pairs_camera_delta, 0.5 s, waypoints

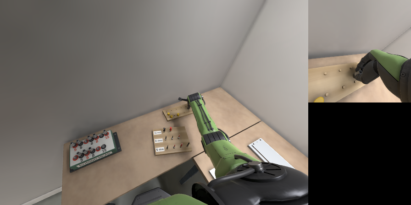R 267 29 910, 2 64 77, 42 -70 58, 6, tips 15 37 124, 24 58 125, 7 59 125, -10 40 63. Base. Head -17 49. Camera 755, 0 -66 -75

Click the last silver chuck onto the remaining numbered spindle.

position x=-17 y=-49 z=-65 rotation rx=+0.1 ry=+1.8 rz=+2.1 grip=-6 thumb thumb_x=+2 thumb_y=+15 thumb_z=-5 index index_x=-2 index_y=-7 index_z=-3 middle middle_x=-1 middle_y=-9 middle_z=-4 ring ring_x=+0 ring_y=+1 ring_z=-6 | base forward=+0 left=+0 turn_left=+0.0 | head pan=+0.2 tilt=+0.0
